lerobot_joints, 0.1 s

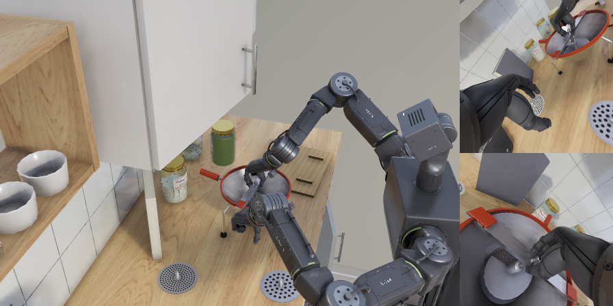R joints -49 139 45 115 72 -65 95, 537 -212 170, 0 -4 -100, 93 -36 1, 19, tips 12 20 105, 18 51 105, 3 51 105, -9 36 47, -19 35 43. L joints 97 45 -79 104 89 -68 16, 532 100 242, 1 0 -100, -71 71 0, 50, tips 13 -8 105, 20 -70 105, 5 -71 105, -9 -34 56, -18 -33 50. Torso joints 867. Base. Camera 458 1158 1268, 10 -81 -58, -99 -12 0
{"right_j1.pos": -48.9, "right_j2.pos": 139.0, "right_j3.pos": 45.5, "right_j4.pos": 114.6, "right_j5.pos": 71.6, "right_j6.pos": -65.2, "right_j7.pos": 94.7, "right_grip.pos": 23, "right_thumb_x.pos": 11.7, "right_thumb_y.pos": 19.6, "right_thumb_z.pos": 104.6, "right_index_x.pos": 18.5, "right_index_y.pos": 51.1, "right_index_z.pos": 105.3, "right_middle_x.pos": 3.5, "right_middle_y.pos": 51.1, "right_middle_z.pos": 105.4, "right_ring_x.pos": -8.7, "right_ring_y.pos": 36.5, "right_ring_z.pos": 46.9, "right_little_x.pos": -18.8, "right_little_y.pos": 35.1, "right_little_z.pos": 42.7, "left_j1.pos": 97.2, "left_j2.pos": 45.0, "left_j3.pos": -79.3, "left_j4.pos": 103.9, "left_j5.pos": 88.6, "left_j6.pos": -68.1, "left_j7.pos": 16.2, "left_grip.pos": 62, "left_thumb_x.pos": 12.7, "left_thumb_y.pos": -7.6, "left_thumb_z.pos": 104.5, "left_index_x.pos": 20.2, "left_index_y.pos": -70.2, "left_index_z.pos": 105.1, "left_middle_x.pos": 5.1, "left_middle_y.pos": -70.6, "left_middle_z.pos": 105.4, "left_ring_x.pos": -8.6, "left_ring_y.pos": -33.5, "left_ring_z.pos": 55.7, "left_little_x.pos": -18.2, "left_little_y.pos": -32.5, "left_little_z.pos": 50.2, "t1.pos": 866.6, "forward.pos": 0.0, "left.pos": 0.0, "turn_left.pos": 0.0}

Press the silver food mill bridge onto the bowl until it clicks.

{"right_j1.pos": -49.7, "right_j2.pos": 139.0, "right_j3.pos": 45.0, "right_j4.pos": 114.6, "right_j5.pos": 70.7, "right_j6.pos": -64.7, "right_j7.pos": 95.5, "right_grip.pos": 5, "right_thumb_x.pos": 17.1, "right_thumb_y.pos": 56.2, "right_thumb_z.pos": 88.6, "right_index_x.pos": 16.6, "right_index_y.pos": 32.2, "right_index_z.pos": 97.3, "right_middle_x.pos": 4.3, "right_middle_y.pos": 32.0, "right_middle_z.pos": 95.4, "right_ring_x.pos": -8.8, "right_ring_y.pos": 36.6, "right_ring_z.pos": 46.7, "right_little_x.pos": -18.5, "right_little_y.pos": 35.1, "right_little_z.pos": 42.6, "left_j1.pos": 97.2, "left_j2.pos": 44.7, "left_j3.pos": -79.3, "left_j4.pos": 103.5, "left_j5.pos": 88.6, "left_j6.pos": -68.2, "left_j7.pos": 16.1, "left_grip.pos": 62, "left_thumb_x.pos": 12.8, "left_thumb_y.pos": -7.3, "left_thumb_z.pos": 104.5, "left_index_x.pos": 20.1, "left_index_y.pos": -70.3, "left_index_z.pos": 104.9, "left_middle_x.pos": 5.1, "left_middle_y.pos": -70.7, "left_middle_z.pos": 105.3, "left_ring_x.pos": -8.7, "left_ring_y.pos": -33.6, "left_ring_z.pos": 55.6, "left_little_x.pos": -17.8, "left_little_y.pos": -33.0, "left_little_z.pos": 49.8, "t1.pos": 866.1, "forward.pos": 0.0, "left.pos": 0.1, "turn_left.pos": 0.0}
